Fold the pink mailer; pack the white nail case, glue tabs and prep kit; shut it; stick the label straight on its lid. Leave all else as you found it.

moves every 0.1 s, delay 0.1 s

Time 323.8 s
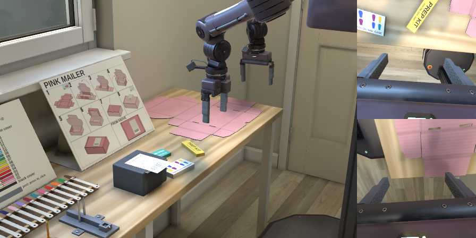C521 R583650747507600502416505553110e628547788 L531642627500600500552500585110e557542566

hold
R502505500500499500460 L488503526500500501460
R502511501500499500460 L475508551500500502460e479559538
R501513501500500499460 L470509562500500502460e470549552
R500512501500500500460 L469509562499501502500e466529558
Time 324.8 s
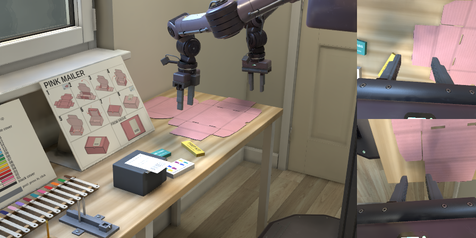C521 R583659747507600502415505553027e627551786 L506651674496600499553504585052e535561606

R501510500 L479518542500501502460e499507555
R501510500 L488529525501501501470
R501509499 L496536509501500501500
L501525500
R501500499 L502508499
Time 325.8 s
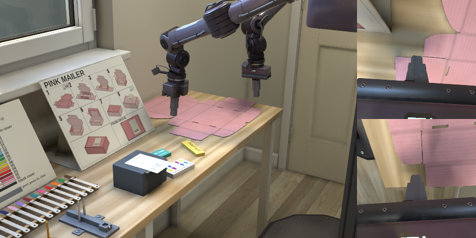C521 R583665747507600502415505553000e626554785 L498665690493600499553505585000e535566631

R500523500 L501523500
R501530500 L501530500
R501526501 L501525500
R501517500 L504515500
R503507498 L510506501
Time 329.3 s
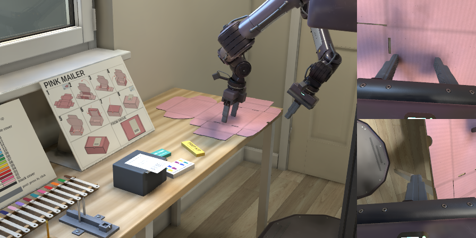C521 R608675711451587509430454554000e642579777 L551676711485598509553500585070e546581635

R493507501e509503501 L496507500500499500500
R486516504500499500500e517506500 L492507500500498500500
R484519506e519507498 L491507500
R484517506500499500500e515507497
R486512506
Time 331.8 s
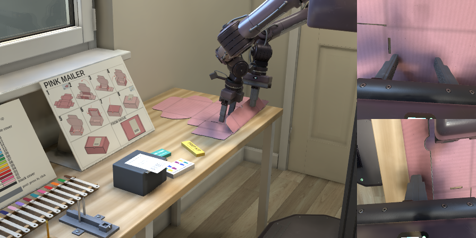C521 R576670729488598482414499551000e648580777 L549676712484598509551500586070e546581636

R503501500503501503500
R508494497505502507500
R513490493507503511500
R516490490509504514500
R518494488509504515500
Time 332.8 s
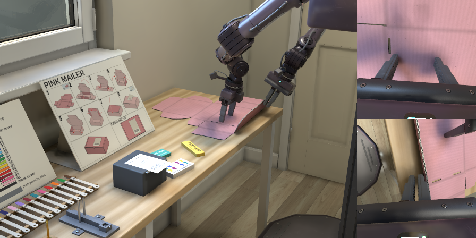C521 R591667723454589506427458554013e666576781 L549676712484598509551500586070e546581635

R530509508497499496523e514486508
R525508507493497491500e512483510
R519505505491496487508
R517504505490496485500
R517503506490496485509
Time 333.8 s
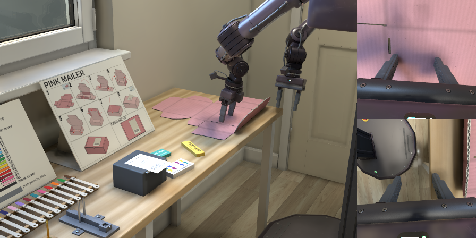C521 R611672729487597479414499551060e671567787 L549676712484598509551500586070e546581635

hold
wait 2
R499500499
R498500499
hold
R500499499
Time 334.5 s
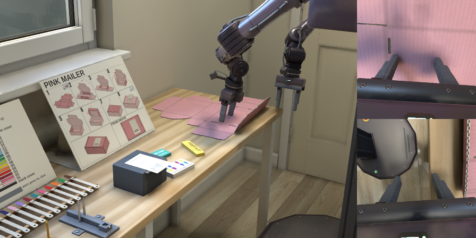C521 R611673730487597479414500551060e670567787 L549676712484598509551500586070e546581635

hold
R499499501500499499500
R489498515500498499500
R477496529500497500500
R473495529
R474496521500499500500
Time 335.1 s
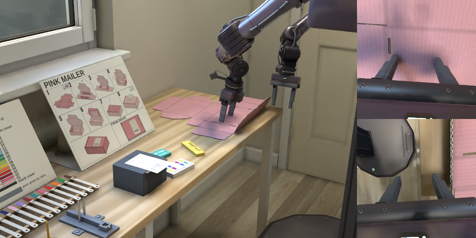C521 R606672736488597479413500549060e668566788 L549676712484598509551500586070e546581635

R473497512
R471498506e476504498
R472499498
R475500492
R479500487
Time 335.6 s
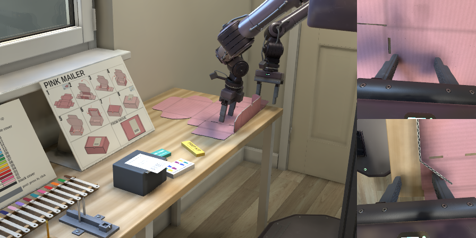C521 R591670742489597478412501548060e657568787 L549676712484598509551500586070e546581635

R483499484
R488499481
R492500480500500500497
R494501478500502499500
R496501479500505499500
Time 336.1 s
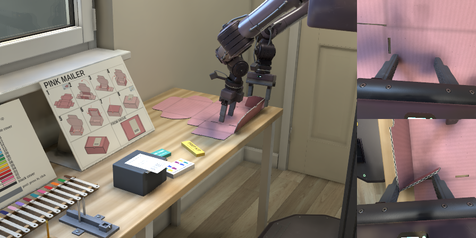C521 R582670734489597478412500548060e649572784 L549676712484598509551500586070e546581635

R498500486
R499500494
hold
R501500500500500500460
R501500500500500500460
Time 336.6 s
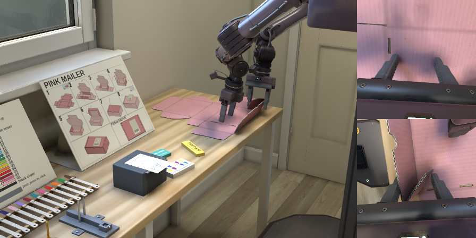C521 R581671728488597479415501552057e646575781 L549676712484598509551500586070e546581635

R500500500500500500490
R500500500500500500490
R500500500500500500491
R500500500500500500491
R500499499500500500490
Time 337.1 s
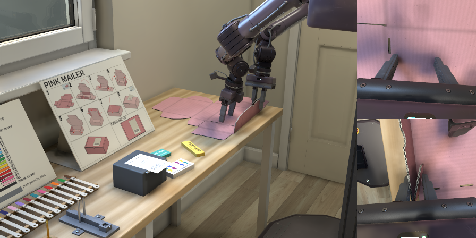C521 R581671728488597479415501552029e647575781 L549676712484598509551500586070e546581635

R500499499500500500491
R501500498500500499495
R501500499500500499492
R500499500500500500481
hold
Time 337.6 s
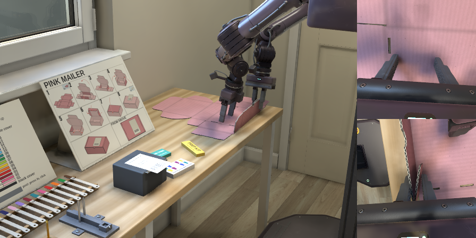C521 R581671728489597479415501552019e646575781 L549676712484598509551500586070e546581635

hold
hold
hold
hold
hold
hold
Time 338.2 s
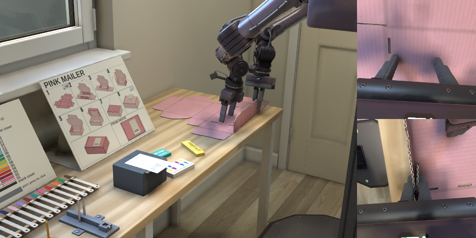C521 R581671728488597479415500553008e647575781 L549676712485598509551500586070e546581635

L501489490500499499481
L501472483500498499463
L500460482
L503461478501499498460e489489479
L511472471503499494460e491489467
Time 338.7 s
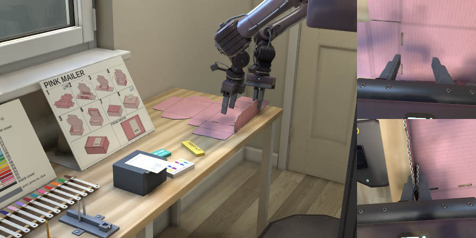C521 R581671728488597479415501552008e647575782 L550664706486599509550499587054e544579629

L519485463505500491463
R500500499 L524494458506501488500
L526499458506501487482
L526504460507501488500
L522510465506501489500
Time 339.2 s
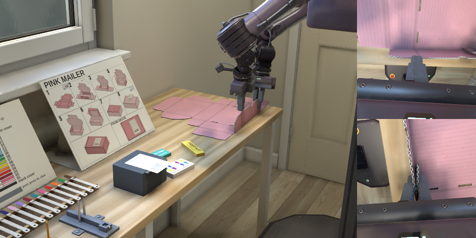C521 R581671728488597479415501552008e647575782 L561659685505598519548481586000e543573603

L512523478504501493500
L500532491
L486522498
L475507501e494497506
L473500504
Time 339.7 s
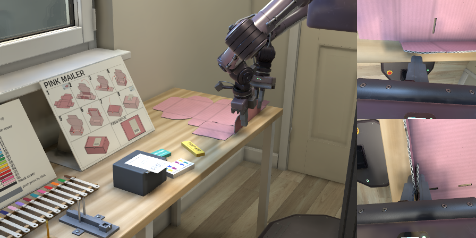C521 R581671728488597479415501552008e647575781 L561670677513596524547472584000e548572591

L477499508
L481499515
L484499520
L489499526
L495499529
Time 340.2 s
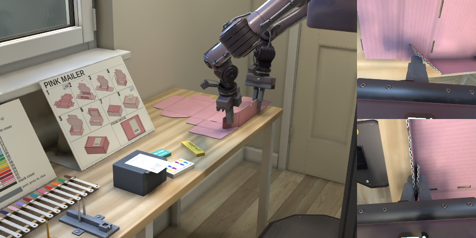C521 R581671728488597479415501553008e647575781 L550670685514596524547472584000e545572598

L503499528500500500500
L509499524
L514499520
L518499517
L521499512e501504512
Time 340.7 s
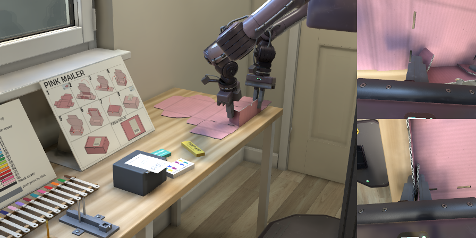C521 R581671728488597479415501553008e647575782 L553669699514596524547472584000e544577610

L522499507
L520500502
L519500499
L513500498
hold
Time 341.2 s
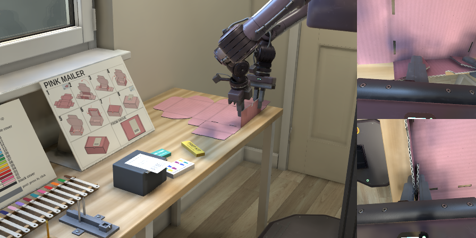C521 R581671728489597479415501552008e647575781 L563669701513596524547472584000e545580613

L494500500
L482500500
L473500494
L471499487
L477499480
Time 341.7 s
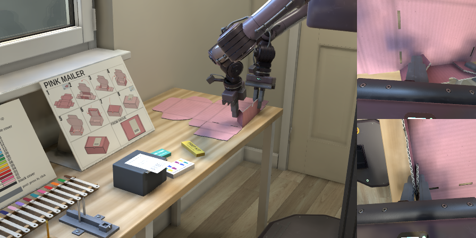C521 R581671728489597479415501552008e647575781 L555670700514596524547472584000e545579612

L482497477501500500500
R502499500498500501500 L477484482505500498500
R502498500496500502500 L468471490509500495500
R502498500496500502500 L460473493511500494500e493480484
R501498501496500502500 L456482494512500493500
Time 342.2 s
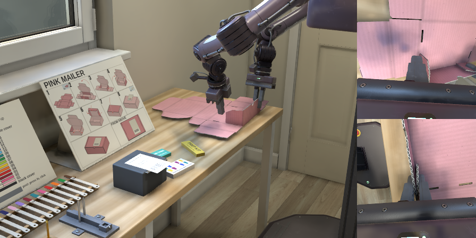C521 R581670728487596476415501552008e648574782 L540661691518593533545462581000e543571601

R501498501495500502500 L454495495511500493500
R501498501495500503500 L453506496510500494500
R501498500496500503500 L452511497510500494500
R502498500496500502500 L456510498510500495500e490501534
L474505499506500497500e493499525
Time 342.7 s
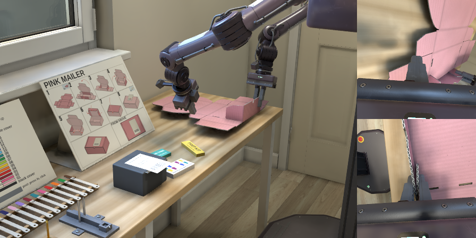C521 R581670729483594469415501552008e653573784 L514662688529581551539441571000e540568604

R502500500 L491501499e497498511
Le499499503
hold
hold
hold
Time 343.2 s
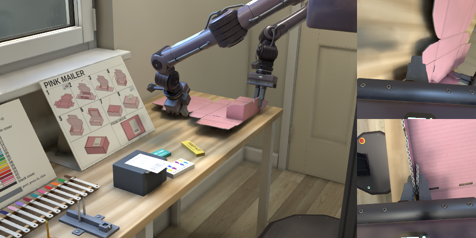C521 R582669729482593468415502552008e654573784 L509663688531579554539438568000e538568610

R501500500 L501499500
R502500500 L502499500
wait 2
R501500500
hold
L504504501500499500500
L510513505500498500500
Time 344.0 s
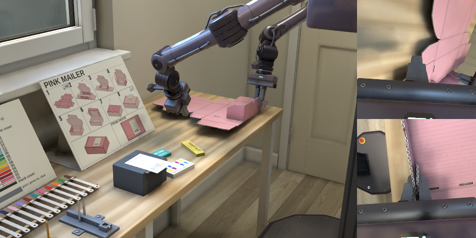C521 R582670729483593468415502552008e654573784 L509663688531579554538438569000e538568610

L514520508500498500500
L513522509500498501500
L512518509500498501500
L511511511
L507504509500499500500
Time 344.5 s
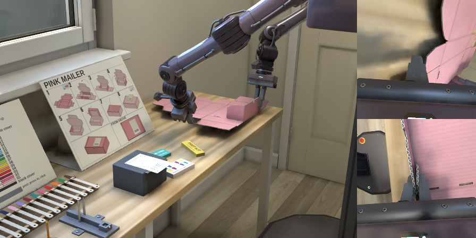C521 R582670729483593468415502552008e654573784 L515673692529579555536438570000e541574612

R501501499501500499500 L505499505
R500501499502500498500 L503496502
R500501498503500498500 L503495502
R500501498504500498500 L504496505
R500501498504500498500 L505496507
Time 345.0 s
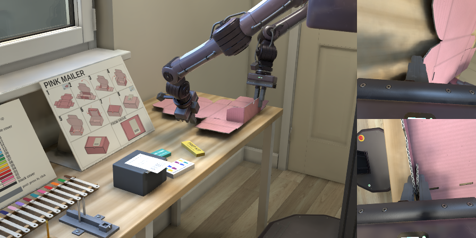C521 R582670729485595471415502552008e652574783 L517673695528579555535438570000e541575613

R499502498504500499500 L506496508
R499502498504500499500e488500497 L507498509
R500501498502500499500 L507495510498500501500
R500501499501500499500 L506489509494500504500
R501501500 L506485511490500506500
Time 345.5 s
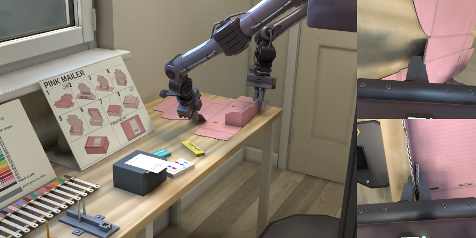C521 R581671728488597478415501553008e647574782 L519672700528580554536440571000e541575614

L508487514487500506500
L511491518486500507500
L512496520486500507500
L511502520487500507500
L510507519487500507500
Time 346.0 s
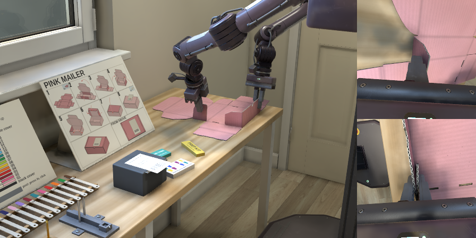C521 R581671728488597478415501553008e647574782 L524667708517593533542462583000e539573622

L509511516487500507500
L508513512488500506500
L506514508489500505500
L504513505492500504500
L502510502495500503500
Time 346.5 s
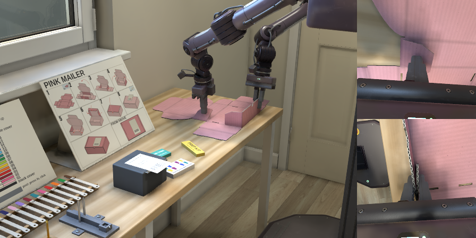C521 R581671728488597478415501553008e647574782 L528673717506599510545488589000e542573644

L501506500
L500496497
L498483493499500501500
L494473486e486488485
L490471480
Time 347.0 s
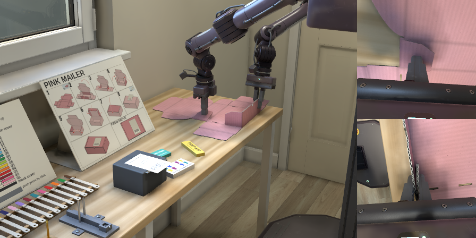C521 R581671728488597478415501553008e647574782 L528673716503600505545494589000e543573646

L489476477498500498510
L489482479496500495509
L493487486493501491520
L496489495490501488500e504483542
L499492503491500490526e509483550
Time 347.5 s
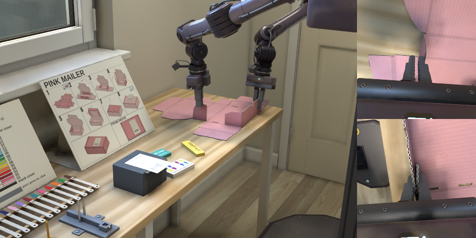C521 R581671728488597478415501553008e647574782 L522661706510600499545497589010e537567641

L499498508
L500509507
L500518502
L501524499500500500500
L502525498
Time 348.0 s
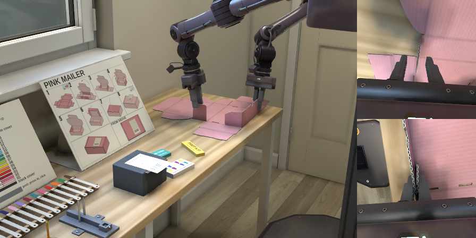C521 R581671728488597478415501552008e647574782 L521664709519598491545500589036e542564658

L502518499
hold
L501499498
hold
hold
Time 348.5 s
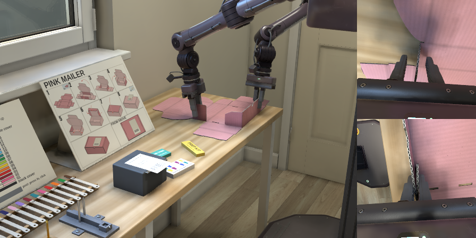C521 R581671728488597478415501552008e647574782 L521672709519598491545500589036e551566669

L502500500500501500494
Re497502499 L501499502500503500464e512498515
L501497501e513495514
hold
hold
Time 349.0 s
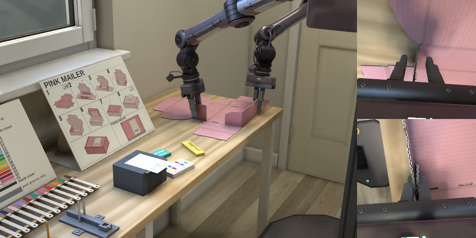C521 R581671728488597478415501552008e647574782 L520672711518598491547500588036e554565672

hold
hold
L503500495
L511507492e489505487
L514508492e482506474
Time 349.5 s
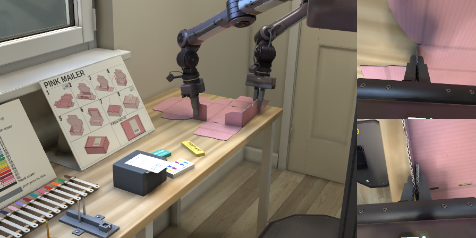C521 R581671728488597479415501552008e647574782 L521672711519598491547500588002e554565673

L506501496502501503500e481511468
L498497499503501504500e487511470
L497496499503501504500
L500496499503501504500
L502497498502500504500
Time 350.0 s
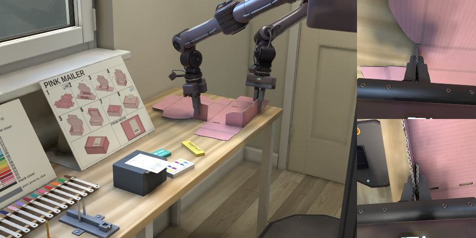C521 R581671728488597478415502552008e647574782 L521671710513599493547500588002e545569658

L502497498502500503500
L502497498502501503500
L502497498503501505500
L503496498505501510500e495508470
L504495497508501515500
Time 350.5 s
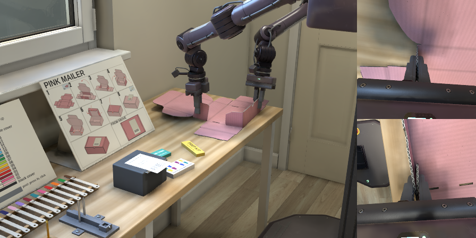C521 R581671728488597478415501552008e647574782 L522670710505600497547500588002e541570648

L505494496509501517500
L506494495509501516500
L507495495509501516500
L507496496509501517500
L507497496509501517500
